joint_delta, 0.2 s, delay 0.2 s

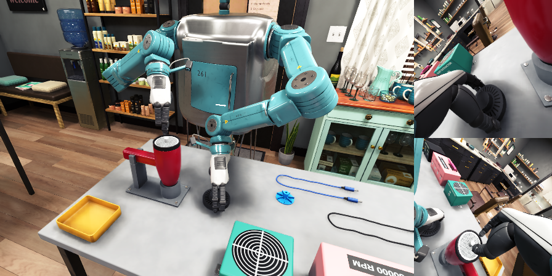R joints 68 12 -61 108 42 -92 42, 454 40 245, -1 0 -100, 82 57 -1, 12, tips 15 28 124, 15 65 126, 6 43 74. L joints 82 30 -123 115 33 -87 140, 404 183 18, -1 0 -100, -81 -58 1, 80, tips 15 0 125, 24 -95 126, 6 -94 125. Torso joints 362. Base. Camera 873 420 518, -75 -44 -48, -51 86 1

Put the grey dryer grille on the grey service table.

R470509481496471531497499t500500500i500500500m500500500 L502502501504502498499506t500503500i500496500m500496500 B500500500
